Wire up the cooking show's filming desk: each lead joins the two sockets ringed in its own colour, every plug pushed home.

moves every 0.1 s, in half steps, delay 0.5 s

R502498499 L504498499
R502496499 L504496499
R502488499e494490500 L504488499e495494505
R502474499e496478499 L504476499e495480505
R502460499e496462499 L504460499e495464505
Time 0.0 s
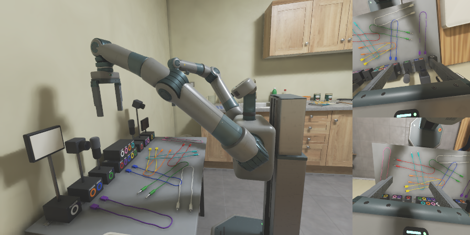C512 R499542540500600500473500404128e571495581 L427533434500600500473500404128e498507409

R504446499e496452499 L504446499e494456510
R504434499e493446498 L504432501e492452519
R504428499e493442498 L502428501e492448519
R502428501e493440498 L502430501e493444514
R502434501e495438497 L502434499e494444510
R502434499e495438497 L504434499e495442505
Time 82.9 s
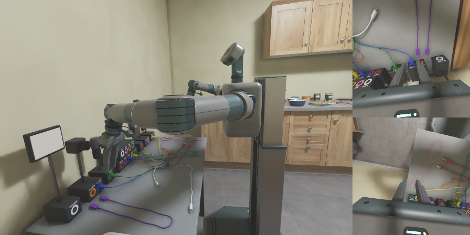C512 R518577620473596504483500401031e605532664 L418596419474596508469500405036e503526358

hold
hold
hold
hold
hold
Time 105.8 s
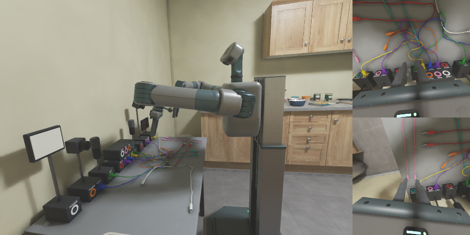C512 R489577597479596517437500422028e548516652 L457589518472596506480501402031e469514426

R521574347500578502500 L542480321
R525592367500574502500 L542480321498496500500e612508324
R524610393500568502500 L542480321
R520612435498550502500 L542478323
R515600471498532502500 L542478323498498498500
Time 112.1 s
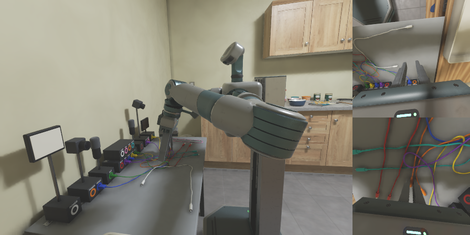C512 R483620542501596528400499507010e497535605 L482576404473596505484500401031e549531334

R399458422502412500500e478472443
R391478416500410502500e476486437
R389488414500410502500
R387492414500410502500
R383498414500412502500
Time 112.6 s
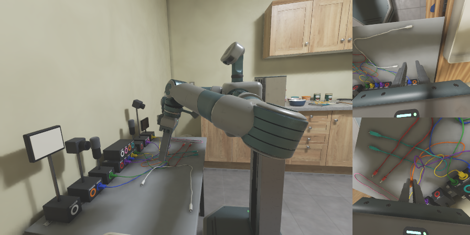C512 R475597535489596525408500460010e497520601 L482576404473596505484500401031e549531334

R379506416498418502500
R378526430498432502500
R382548448498448502500
R401558475498468504500
R420556493
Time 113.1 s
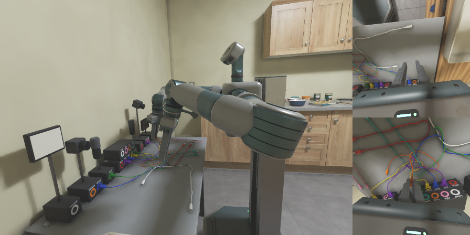C512 R453595519477596515447501415010e492518589 L482576404473596505484500401031e549531334

R450538504
R476520507500498502500
hold
hold
hold
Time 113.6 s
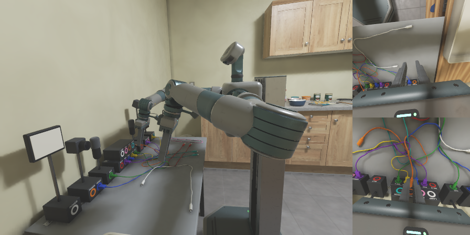C512 R432602509474596506478500402010e489526580 L482576404473596505484500401031e549531334

hold
hold
hold
hold
hold
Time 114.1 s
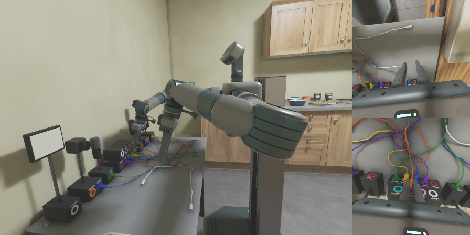C512 R428605509473596506479500402010e488528579 L482576404473596505484500401031e549531334

R494498502
R486498504500500502500
R480498505
R476498505
R464498509
R456498510
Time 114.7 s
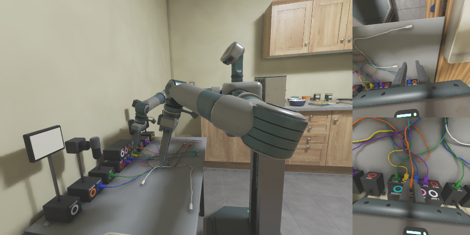C512 R428605509473596506479500402010e488528579 L482576404473596505484500401031e549531334

R460498511
hold
R484496505
R494496504
R500496502
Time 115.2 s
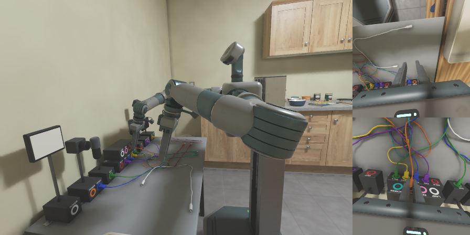C512 R425605510473596506479500402010e488528578 L482576404473596505484500401031e549531334

R506496502
R506496500
hold
hold
hold
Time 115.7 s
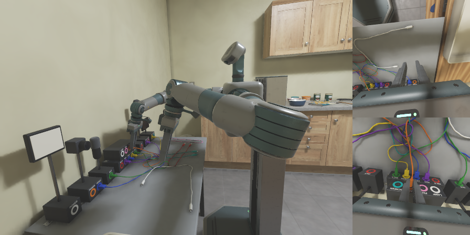C512 R423605510475597506479501402010e488529576 L483576404473596505484500401031e549531334

R504496500500500502513 L491496536500504500497
R506490502 L477496575500508500500
R518464505 L462498621500518500500e368446547
R532438515 L451498652500524500500
R559420542 L444498670500530500500
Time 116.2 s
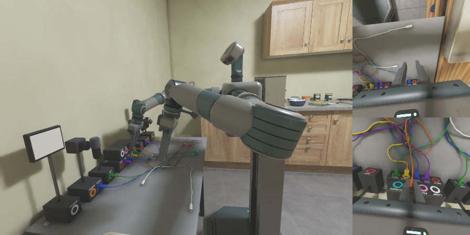C512 R423605510472596506479500402010e488529577 L482576404473596505483500401031e549531334

R586416571 L444496676500534500500
R605430602498498498500 L446498678502536500500e340448613
R614450622 L444496680502538502500e350456625
R617468634 L444498680502538502500e361462631
R619476636500498498500 L444498680502540502500e371472640
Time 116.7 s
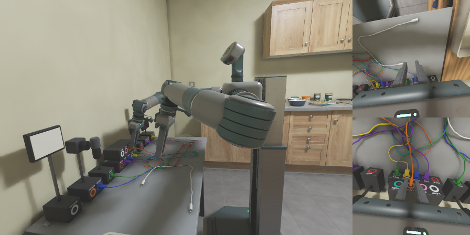C512 R425600511471596506479500402023e489524581 L476576421474596507475500403028e526522343

R619480638 L448500680502540502500e383480642
R619480638 L454502681502542502500e393488648
R619480638500498498500 L470510683502542502500e403496653
R619480638 L488516684502542502500e413506657
R619480638500498496500 L510528682502542500500e425510655
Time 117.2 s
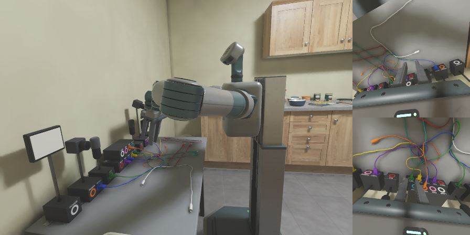C512 R445589531471596505480499402023e500517608 L465576455476596513452500412028e497512367

R619480638 L528534679502542500500
R619480638502498496500e656510615 L542540676502540500500
R617480638e668514608 L550542674502540502500
R617480638502498498500e681518596 L552544674502538502500
R617482636e689530585 L554544672502538502500
